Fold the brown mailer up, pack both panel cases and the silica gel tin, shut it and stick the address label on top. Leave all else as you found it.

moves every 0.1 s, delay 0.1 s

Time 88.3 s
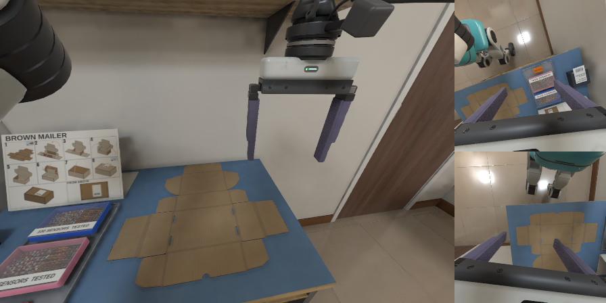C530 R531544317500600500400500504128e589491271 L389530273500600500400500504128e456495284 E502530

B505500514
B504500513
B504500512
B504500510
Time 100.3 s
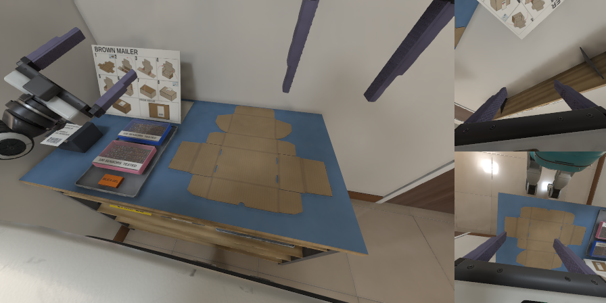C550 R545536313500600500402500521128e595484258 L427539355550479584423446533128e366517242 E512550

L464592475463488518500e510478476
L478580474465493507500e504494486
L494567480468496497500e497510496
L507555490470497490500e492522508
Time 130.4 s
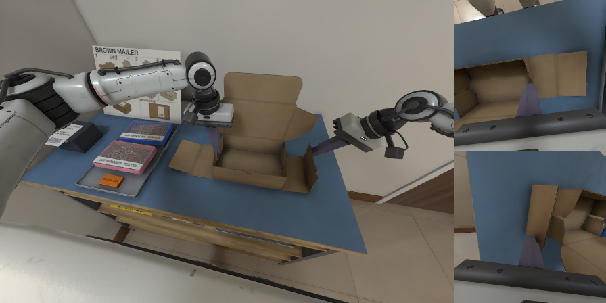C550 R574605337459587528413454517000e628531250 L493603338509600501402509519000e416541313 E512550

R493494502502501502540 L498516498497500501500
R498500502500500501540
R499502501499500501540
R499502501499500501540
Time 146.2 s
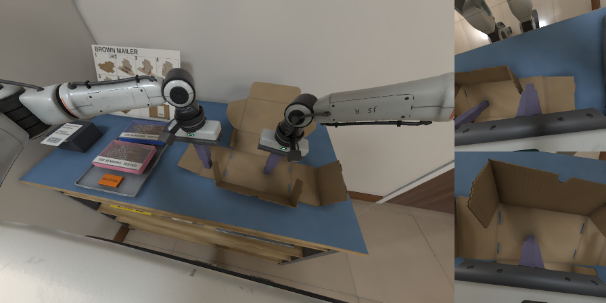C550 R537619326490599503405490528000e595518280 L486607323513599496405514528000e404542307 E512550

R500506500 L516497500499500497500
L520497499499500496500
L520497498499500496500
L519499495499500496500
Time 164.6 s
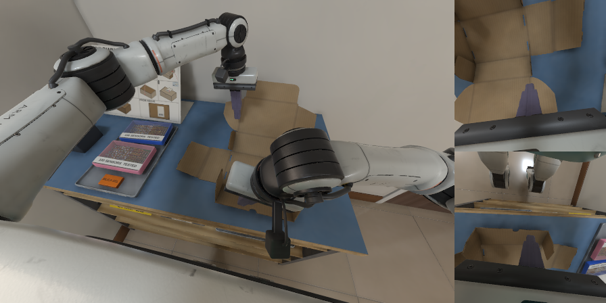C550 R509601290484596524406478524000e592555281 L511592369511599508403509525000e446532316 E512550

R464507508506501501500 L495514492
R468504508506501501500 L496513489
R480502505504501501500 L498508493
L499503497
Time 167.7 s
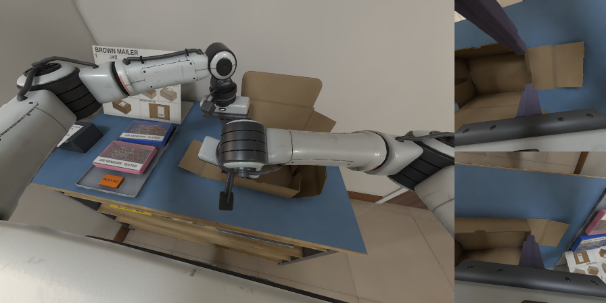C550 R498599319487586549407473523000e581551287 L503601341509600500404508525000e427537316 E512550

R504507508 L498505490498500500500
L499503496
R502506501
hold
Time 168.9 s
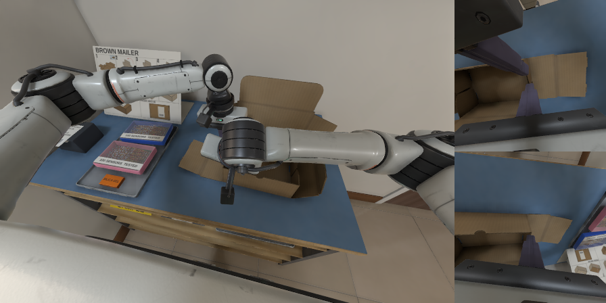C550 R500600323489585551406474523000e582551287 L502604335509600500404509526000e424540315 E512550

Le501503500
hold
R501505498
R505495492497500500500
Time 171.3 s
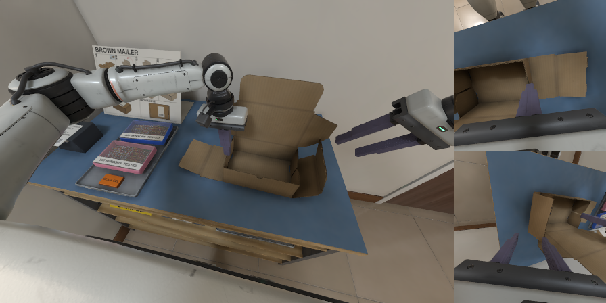C550 R587581322465587536414455523064e634546231 L502604335509600500404509526000e423539315 E512550

R506533509502500505500
R501536509502500505500
R500535509501501505500
R499523506
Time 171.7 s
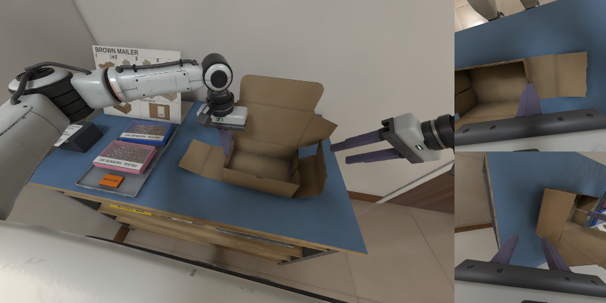C550 R589598326457582539419447522064e634551227 L502604335509600500404509526000e424539315 E512550

R500509503500500501500
hold
hold
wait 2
R500501502
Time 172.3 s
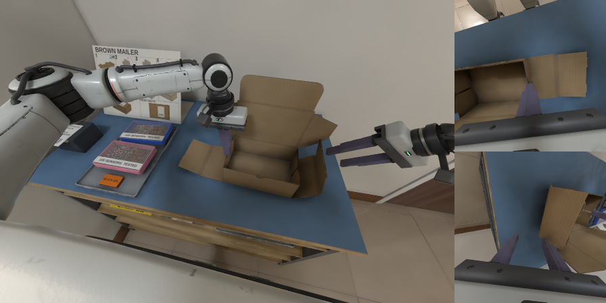C550 R589600326456581539419446522064e634552227 L502604335509600500404509526000e424539315 E512550

hold
hold
hold
R491503504501500502500
R481504506502501504500
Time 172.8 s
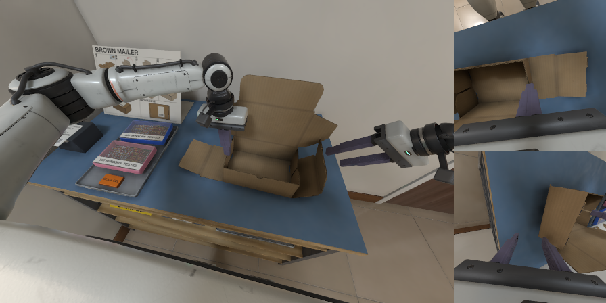C550 R588600327455580540420445522064e634552228 L502604335509600500404509526000e424539315 E512550

R478504507502501504500
R479503507502501503500
R480503506502501502500
R480503506501500502497
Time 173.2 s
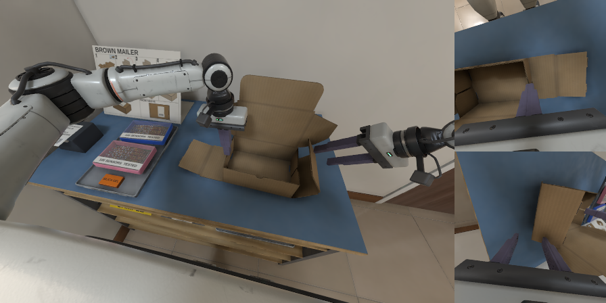C550 R578601330453577543423440521064e633555229 L502604335509600500404509526000e424539315 E512550

R480502507500500501500
R481501506500500499490
R483500506500501496500
R483499506499501495487
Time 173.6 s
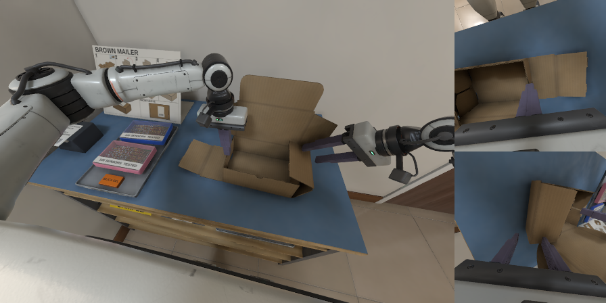C550 R570601332454577544422441522054e631557234 L502604335509600500404509526000e424539315 E512550

R484499505498500493500
R486500505498500491500
R487502504497500488500
R489503504495500484500
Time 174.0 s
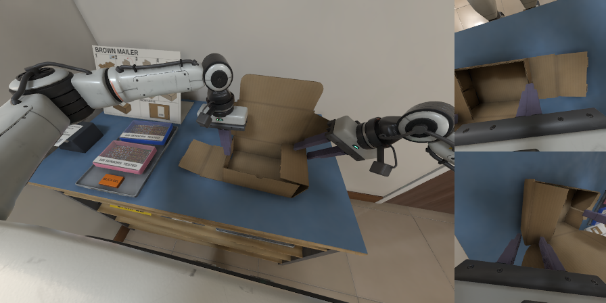C550 R563600334466584542415454524049e628557244 L502604335510600500404509526000e424539315 E512550

R490504504495500482500
R491504504495500482500
R491505504494500483500
R492505504495500484497
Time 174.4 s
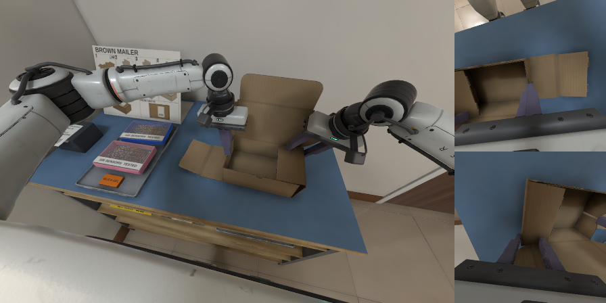C550 R559601335490593535406480526050e619554261 L502603335510600500404509526000e424539315 E512550

R494503503497499490500
hold
hold
hold
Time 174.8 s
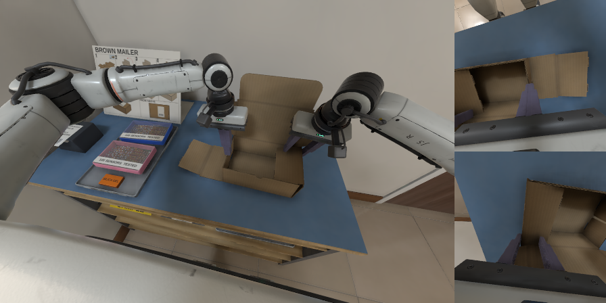C550 R559601335499595532404490527047e615552266 L502603335510600500404510526000e423539315 E512550

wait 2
R497506502505500496496
R498510502509500491490
R498513501511500490500
R499515500512500492491
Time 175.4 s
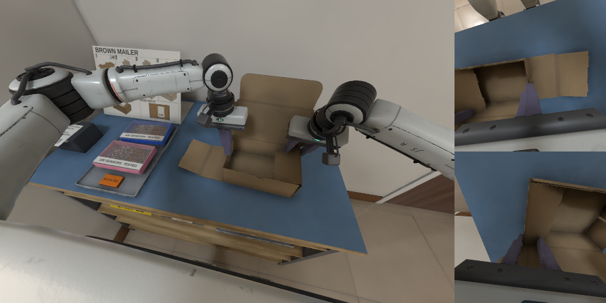C550 R559602335507592539404496527038e615553266 L502603335510600500404510526000e423539315 E512550

R501517500513500495500
R500519499514500496490
R501519499514500496500
R500520497513499497490
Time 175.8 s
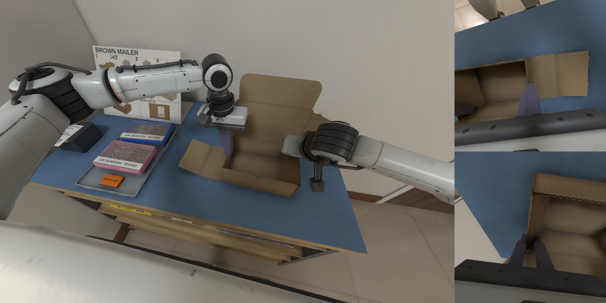C550 R560606335517579559404500527022e616557263 L502603335510600500404510526000e423539315 E512550

R502521497509500497500
R500522497506500498500e498504499
R498522497504500498500e500477512
R502521497502500499500e496459520
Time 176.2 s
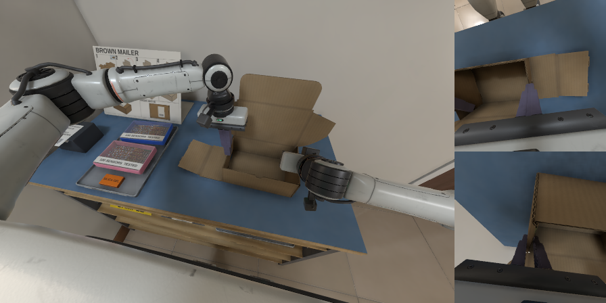C550 R561608335520564574403499526016e618560259 L503604335510599500404510526000e424539315 E512550

R504519497499500499495e496465516
R505516497497500500490e496478509
R504515497496501500493e498490505
hold
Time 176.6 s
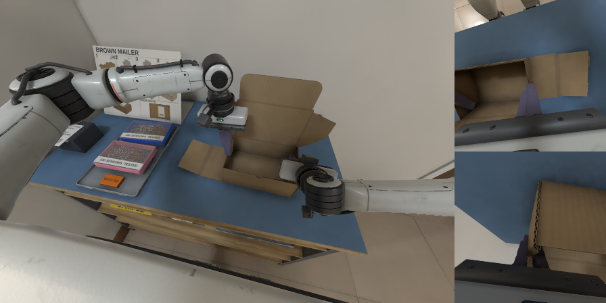C550 R562610335520559578403499526009e617545266 L503604335510599500404510526000e424539315 E512550

hold
hold
hold
hold
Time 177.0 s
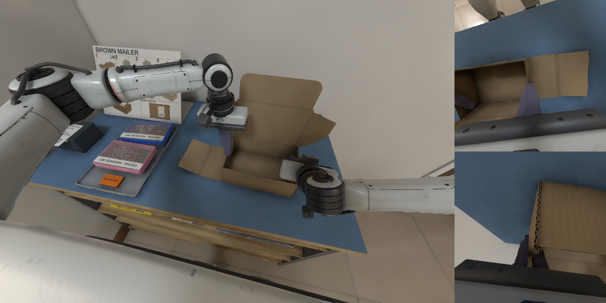C550 R562610335521559578403499526008e617544266 L502603335510599500404510526000e424539315 E512550

hold
R500519498497500501500e491485511
R501523499498500500500e482470521
R502526499498501500500e477473522
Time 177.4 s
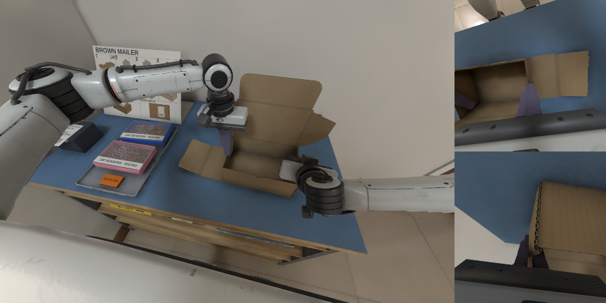C550 R562610335521557579403499526009e613537271 L502604336510600500404509526000e424539316 E512550

R502527499497501500500e478480519
R503526499e479486515
R503526500497500501500e483491512
R503527500e483498511
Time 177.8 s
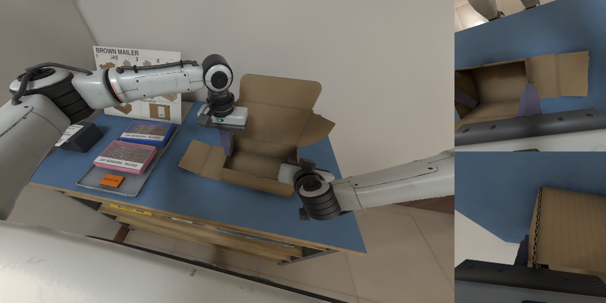C550 R562612335521556580403500526009e605526277 L503604336510599500404510526000e424539316 E512550

R503528500e485502510
R503528500e489508508
R503527500498501500500
hold
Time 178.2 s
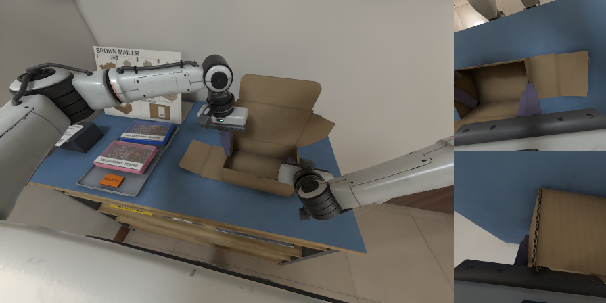C550 R562613335521556580403500526009e601523279 L503604336510599500404510526000e424539316 E512550

hold
hold
R503526501
hold
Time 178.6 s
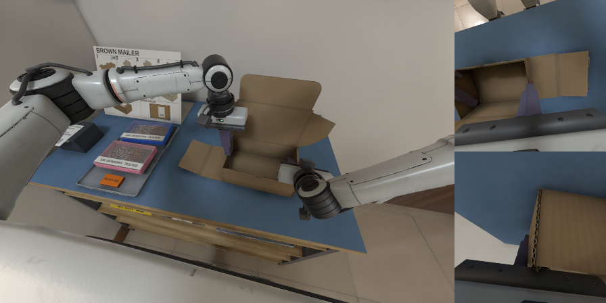C550 R562613335521557579403500526009e601522279 L503604336510599500404510526000e424539316 E512550

hold
hold
hold
R503525501
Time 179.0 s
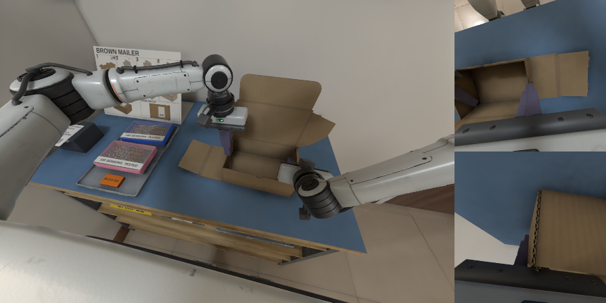C550 R562614335521558579403500526009e601522279 L503604336510599500404510526000e424539316 E512550

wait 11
R504523502
hold
hold
hold
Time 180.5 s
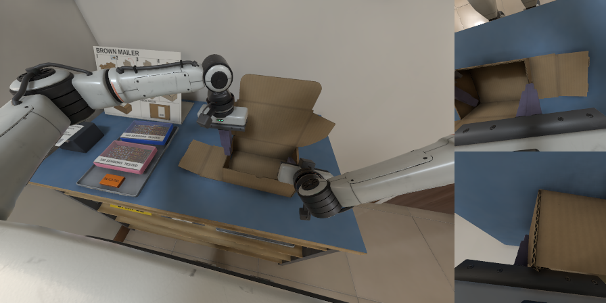C550 R562614335521558578403500526009e601522279 L503604336510599500404510526000e424539316 E512550

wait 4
R503518502501501499504
R503514502e500515503
R503509502e505515500
R503506502e506513499
R503504502e503509500
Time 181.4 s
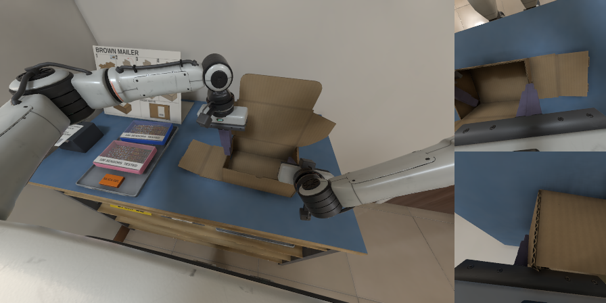C550 R562614334521559578403500526013e603523277 L502603335510600500404510526000e424539315 E512550

R503504503503501499496e500507502
hold
hold
R503506502501500499500
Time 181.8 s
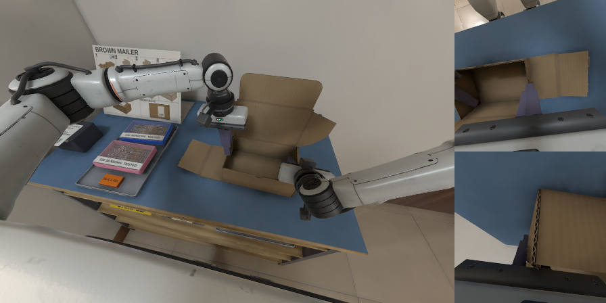C550 R562613334521558579404500526011e604524277 L502603335510600500404510526000e424539315 E512550

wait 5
R503509502
R503513501
R503515501
R503517501
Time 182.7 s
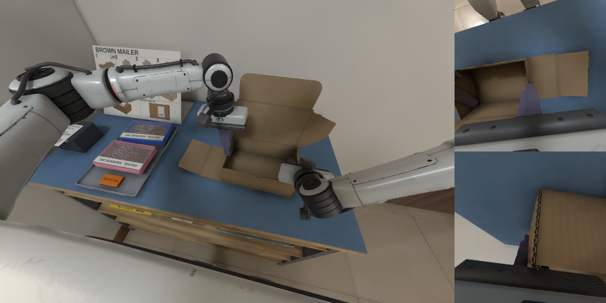C550 R562613335521558579403500526009e604524277 L502603335510600500404510526000e424539315 E512550

R504518501e496512505
R504519502e493510507
R504520502e491512508
R504521502e490513509
